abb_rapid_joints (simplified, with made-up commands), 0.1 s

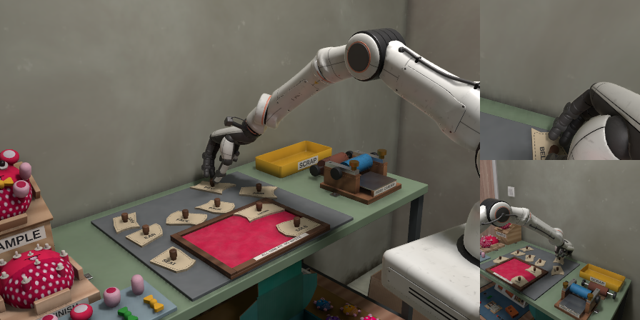R joints -7 61 62 46 20 -41, 903 202 854, 9 35 -93, 99 7 12, 20, tips 21 46 177, 34 86 178, 9 87 178, -14 57 94, -30 55 85. Torso joints 536. Camera -414 760 1416, 84 -42 -34, -46 -89 -4
MoveAbsJ [-7.0,60.6,62.2,46.2,20.1,-40.5], v10, fine, tool0;
g_MoveTo 19.6;
Set_thumb [21.0,45.6,176.5];
Set_index [33.6,85.9,178.4];
Set_middle [9.2,87.0,177.7];
Set_ring [-13.8,57.5,93.8];
Set_little [-30.0,55.3,84.8];
Set_torso [536.4];

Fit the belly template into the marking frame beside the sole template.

MoveAbsJ [-7.0,61.7,61.8,48.2,19.5,-42.3], v80, fine, tool0;
g_MoveTo 10.6;
Set_thumb [21.0,48.9,176.5];
Set_index [33.7,79.8,178.4];
Set_middle [9.2,81.9,177.7];
Set_ring [-13.8,57.5,93.4];
Set_little [-30.4,55.0,84.8];
